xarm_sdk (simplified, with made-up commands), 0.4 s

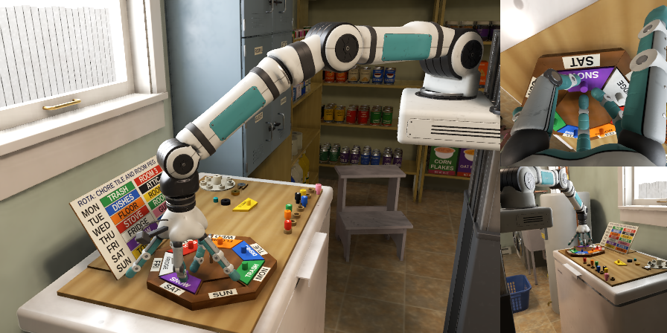R 567 499 54, 0 0 -100, 25 -97 0, 27, tips 0 -22 146, 109 -35 133, 13 18 146, -13 17 147, -112 -36 130. Base. Camera 162 1226 568, 31 -89 -32, -94 -33 -1
arm.set_servo_cartesian([567.2, 498.6, 54.3, 179.9, 0.2, 14.2])
arm.set_gripper_position(147)
arm.move_thumb(0.0, -21.8, 146.2)
arm.move_index(108.8, -35.3, 133.0)
arm.move_middle(12.6, 17.5, 146.5)
arm.move_ring(-12.6, 17.5, 146.7)
arm.move_little(-111.6, -36.2, 130.4)
base.move(0.0, 0.0, 0.0)

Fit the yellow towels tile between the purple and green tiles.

arm.set_servo_cartesian([568.2, 473.2, 116.7, 179.9, 0.2, 14.7])
arm.set_gripper_position(149)
arm.move_thumb(0.0, -21.6, 146.1)
arm.move_index(112.1, -36.2, 129.5)
arm.move_middle(12.8, 17.6, 147.1)
arm.move_ring(-12.9, 17.8, 147.0)
arm.move_little(-112.6, -36.4, 129.7)
